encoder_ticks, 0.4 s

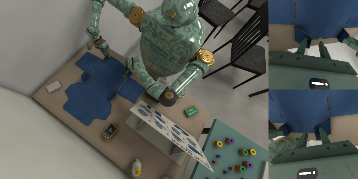R joints 58 97 -64 128 130 -77 40, 313 -340 78, -5 41 -91, 11 -90 -42, 40. L joints 96 1 -99 109 103 -64 130, 292 -152 82, -16 -44 -89, 11 -90 42, 41. Torso joints 296. Base. Camera 662 172 897, -31 -18 -93, -65 76 7
2704,3149,1315,3510,3525,1167,2508,40,3138,2061,924,3288,3215,1315,3525,41,296,0,0,2048

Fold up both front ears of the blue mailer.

2657,3101,1274,3511,3415,1254,2504,20,3078,2023,888,3220,3159,1340,3495,21,296,0,0,2048
